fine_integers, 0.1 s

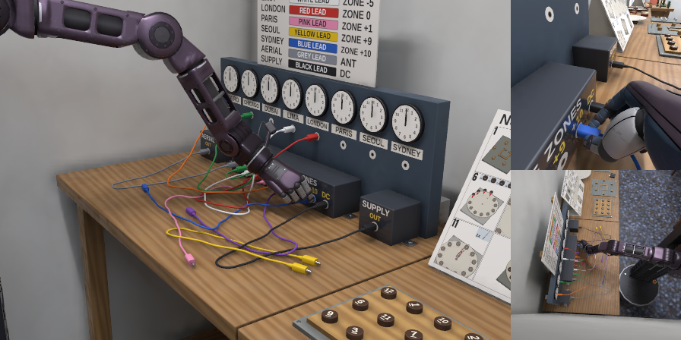R -43 -753 32, 12 -62 -78, -98 -20 0, 1, tips 10 31 103, 13 51 105, 6 38 52, -9 36 47, -18 35 43. Base. Camera -1140 -176 492, 88 -37 -31, -39 -92 0
-4278,-75253,3180,20251,-16622,7188,58,1048,3127,10309,1305,5062,10507,579,3829,5225,-870,3586,4670,-1828,3489,4313,0,0,0

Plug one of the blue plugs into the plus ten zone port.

-4271,-75302,3179,20262,-16587,7226,0,1398,4127,9909,1505,3862,10057,577,3831,5217,-896,3521,4697,-1792,3489,4326,2,4,0
